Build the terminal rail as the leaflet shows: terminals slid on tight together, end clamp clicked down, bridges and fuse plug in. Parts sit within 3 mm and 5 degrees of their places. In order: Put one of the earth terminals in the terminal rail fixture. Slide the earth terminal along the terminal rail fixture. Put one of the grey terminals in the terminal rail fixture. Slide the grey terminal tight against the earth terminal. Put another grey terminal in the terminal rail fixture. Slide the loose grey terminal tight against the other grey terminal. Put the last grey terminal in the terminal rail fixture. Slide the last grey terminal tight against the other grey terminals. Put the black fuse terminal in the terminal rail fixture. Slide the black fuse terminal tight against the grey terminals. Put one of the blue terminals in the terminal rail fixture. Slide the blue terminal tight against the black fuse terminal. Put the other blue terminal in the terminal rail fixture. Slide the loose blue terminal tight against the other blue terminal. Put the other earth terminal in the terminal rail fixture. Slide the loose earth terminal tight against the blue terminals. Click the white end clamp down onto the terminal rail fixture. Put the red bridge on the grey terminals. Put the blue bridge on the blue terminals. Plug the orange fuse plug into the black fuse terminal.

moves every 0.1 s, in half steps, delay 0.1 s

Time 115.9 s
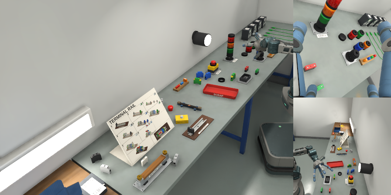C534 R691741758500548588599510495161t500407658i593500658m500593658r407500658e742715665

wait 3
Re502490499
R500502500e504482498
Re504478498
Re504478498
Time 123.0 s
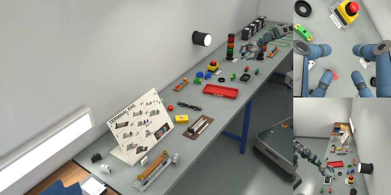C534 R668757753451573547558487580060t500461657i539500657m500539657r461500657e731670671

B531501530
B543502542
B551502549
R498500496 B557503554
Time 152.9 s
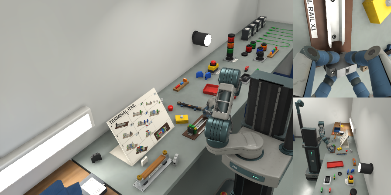C534 R574792619462587532499465594022t500480655i520500656m500520656r480500656e586684552

R498498501i472502483m499472483r528502483
R494498501499500498500i472502483m499472483r528502483
R491498500i472502483m499472483r528502483
R491500500i472502483m499472483r528502483
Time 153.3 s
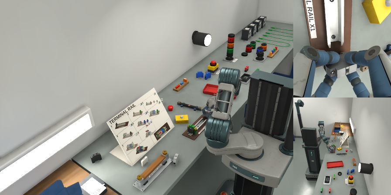C534 R573791620462587532498465594022t500480655i520500656m500520656r480500656e585684552

Ri472502483m499472483r528502483
Ri472502483m499472483r528502483
Ri472502483m499472483r528502483
R499498498i472502483m499472483r528502483
R496498493i472502483m499472483r528502483
R493500488502498499500i472502483m499472483r528502483
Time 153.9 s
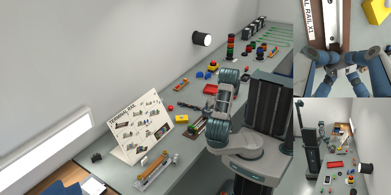C534 R572791619462587532498465594022t500480655i520500656m500520656r480500656e585684551

R490500485i472502483m499472483r528502483
R487500484i472502483m499472483r528502483
R486500482i472502483m499472483r528502483
R485500481i472502483m499472483r528502483
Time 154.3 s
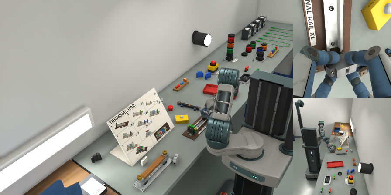C534 R570791616462587532497464593022t500480655i520500656m500520656r480500656e584683549

R484500479i472502483m499472483r528502483
R484500479i472502483m499472483r528502483
R491500487i472502483m499472483r528502483
Ri472502483m499472483r528502483
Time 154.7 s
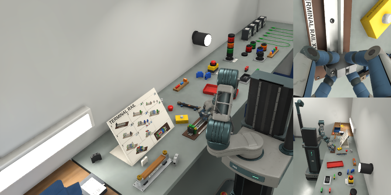C534 R567791612462587532498464593022t500480655i520500656m500520656r480500656e582682546

R499500498i472502483m499472483r528502483
Ri472502483m499472483r528502483
Rt500513494i478502488m499478488r522502488
Rt500504498i492501497m500492497r508501497
R499500498t500499500i501500500m500501500r499500500
R496500497t500497500i503500500m500503500r497500500
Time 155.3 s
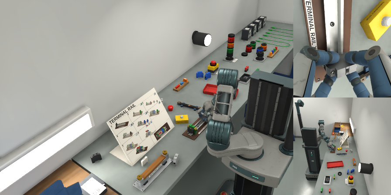C534 R566791612462587532498464593024t500479656i521500656m500522656r479500656e582681546

R496502497t500495500i505500500m500505500r495500500
R496500497t500481500i519500500m500518500r482500500
R498500496498496501500t500471501i529500500m500529500r472500500
R497496499489478501500t500480501i521500501m500522501r479500501
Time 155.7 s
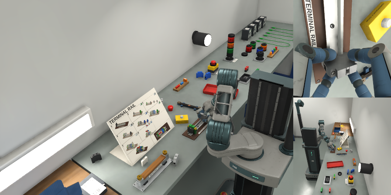C534 R565791611461587530495466594068t500456657i542500657m500542657r458500657e582681546

R498494501481460499500t500491501m500511501r489500501
R496492502476448497500i502500500
R496492500474446498500m500499500
R496492502475446500500
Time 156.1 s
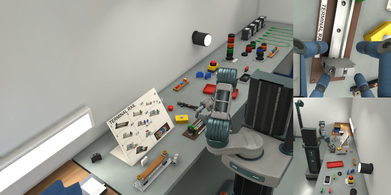C534 R565790610457590503464480591077t500452657i548500657m500548658r452500658e583685556

R496492502475446500500
R494492501474446498500
R492494498477448499500
R489496492481462499500
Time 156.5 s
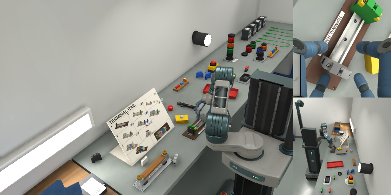C534 R564788609465588468429497570077t500452658i547500657m500548657r452500658e583692572

R484498483488476499500
R475498470494488501500
R465500460
R458500450
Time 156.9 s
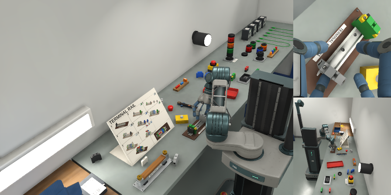C534 R559788604467586461423500564077t500452658i547500657m500548657r452500658e579693572

R455500445
R454500443
R455500445
R458498450
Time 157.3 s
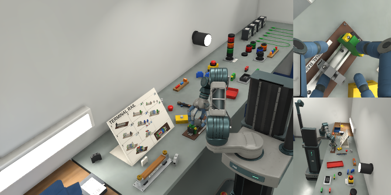C534 R549788592467586462423500564077t500452658i547500657m500548657r452500658e574689563

R463498456
R472500465
R479500473
R488500486
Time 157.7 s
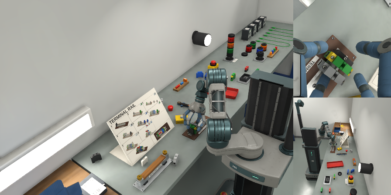C534 R543788584467586462424500564077t500452658i547500657m500548657r452500658e571686557

hold
R500500500500500500500
Rr503500499
R501496502t500505500i496500500m500495500r501500499
R507474510
